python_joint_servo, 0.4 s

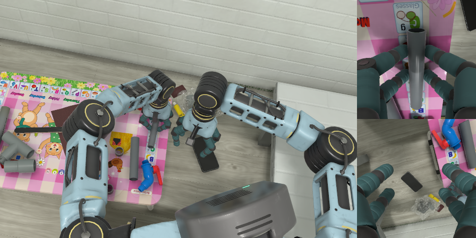R joints 84 11 -81 87 91 -96 4, 418 37 462, -13 5 -99, 30 95 0, 59, tips 19 -36 131, 19 40 131, -19 39 131, -19 -39 131. L joints 86 16 -121 57 105 -61 124, 568 146 275, 0 0 -100, -7 -100 0, 14, tips 19 15 130, 19 -15 131, -19 -15 131, -19 15 131. Torso joints 187. Camera -101 137 1488, 50 -5 -87, 9 -99 10
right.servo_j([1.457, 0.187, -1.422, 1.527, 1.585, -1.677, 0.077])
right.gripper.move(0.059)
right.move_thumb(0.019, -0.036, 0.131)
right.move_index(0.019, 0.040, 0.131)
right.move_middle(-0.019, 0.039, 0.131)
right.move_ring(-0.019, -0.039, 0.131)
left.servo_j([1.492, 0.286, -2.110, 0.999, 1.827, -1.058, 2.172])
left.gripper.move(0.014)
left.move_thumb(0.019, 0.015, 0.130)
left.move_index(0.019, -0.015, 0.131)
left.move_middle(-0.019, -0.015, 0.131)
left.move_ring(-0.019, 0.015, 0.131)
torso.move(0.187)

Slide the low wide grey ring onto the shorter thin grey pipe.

right.servo_j([1.378, 0.060, -1.408, 1.313, 1.586, -1.579, 0.289])
right.gripper.move(0.041)
right.move_thumb(0.019, -0.028, 0.131)
right.move_index(0.019, 0.028, 0.132)
right.move_middle(-0.019, 0.028, 0.132)
right.move_ring(-0.019, -0.028, 0.132)
left.servo_j([1.539, 0.315, -2.099, 1.056, 1.826, -1.087, 2.191])
left.gripper.move(0.000)
left.move_thumb(0.019, -0.004, 0.121)
left.move_index(0.019, 0.016, 0.113)
left.move_middle(-0.019, 0.016, 0.113)
left.move_ring(-0.019, -0.015, 0.114)
